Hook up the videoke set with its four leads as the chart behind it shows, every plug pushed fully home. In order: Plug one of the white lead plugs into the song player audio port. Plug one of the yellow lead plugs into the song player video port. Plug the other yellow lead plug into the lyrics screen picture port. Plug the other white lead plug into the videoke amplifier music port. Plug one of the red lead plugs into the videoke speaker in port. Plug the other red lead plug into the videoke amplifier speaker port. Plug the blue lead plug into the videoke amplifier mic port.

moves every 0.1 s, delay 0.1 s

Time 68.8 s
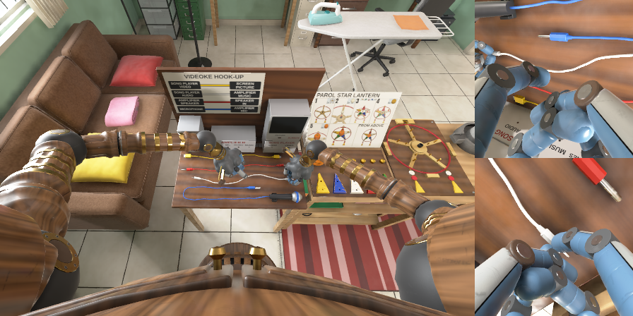C560 R570749360483599500599517499000t500520648i511501677m500477609r489501677e636641280 L506723356549587496432536436000t500480648i520500679m500524609r480500679e382620324 E500560

Ri504499501r496499501 Lt500492488
Ri502499501r498499501 Lt500492489
Rt500508491i499499501 Lt500492488
Lt500492490
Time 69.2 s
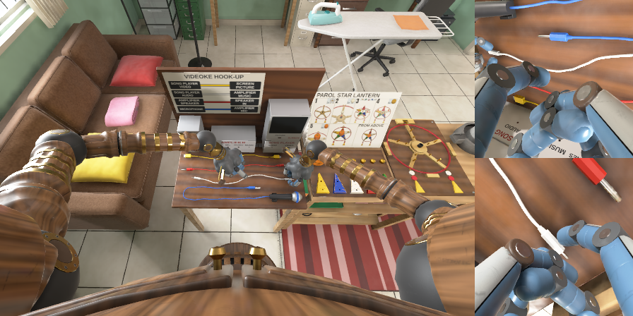C560 R570749360483599500599517499000t500520647i518500679m500476608r482500679e636641280 L506723356549587496432536436000t500480647i520500679m500523609r480500679e382620324 E500560

Rt500508491i499500500r501500500
Rt500508492 Lt500492491
Rt500508491 Lt500492491
Rt500508488 Lt500492492
Rt500508488 Lt500492491
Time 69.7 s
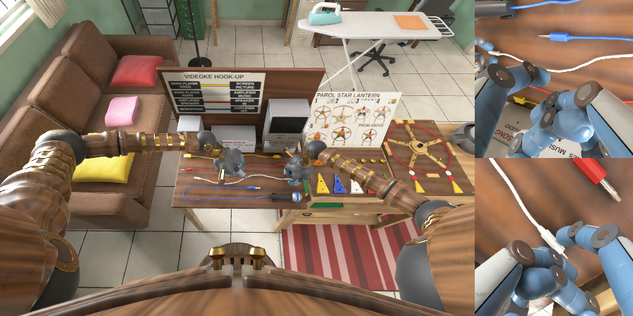C560 R570749360483599500599517499000t500520648i517500679m500477608r483500679e636641280 L506723356549587496432536436000t500480649i520500679m500523609r480500679e382620324 E500560

R500497499500500502500 Lt500492488
R503488499500500507500e508495495 Lt500492489
R506482499500500511500t500508491e512493488 Lt500492488
R510485499500500513500e510496485
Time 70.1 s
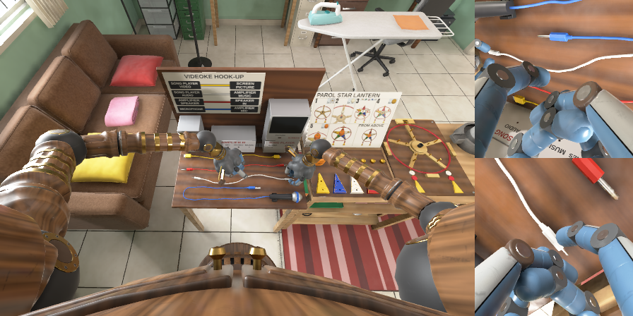C560 R571745360477597500597523499000t500520647i517500679m500476608r483500679e638640278 L506723356549587496432536436000t500480647i520500679m500523609r480500679e382620323 E500560

R513490499500500514500t500508491 Lt500492490
R514492499500500514500t500508491 Lt500492491
R512493500501500512500 Lt500492491
R506496499t500508488 Lt500492492
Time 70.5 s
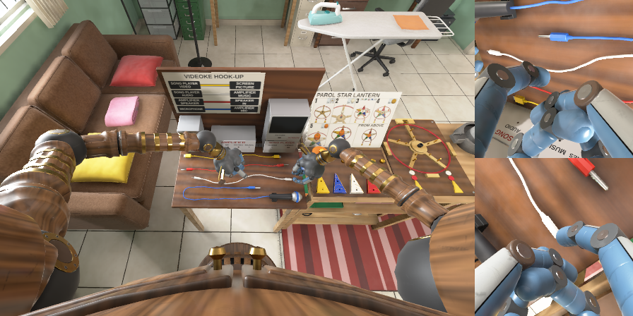C560 R575741361458591501591542499000t500520648i517500679m500477608r483500679e641639271 L506723356549587496432536436000t500480648i520500679m500524608r480500679e382620324 E500560

R500498499500500502500 Lt500492491
R498499499 Lt500492488
Lt500492489
R497501499t500508491 Lt500492488
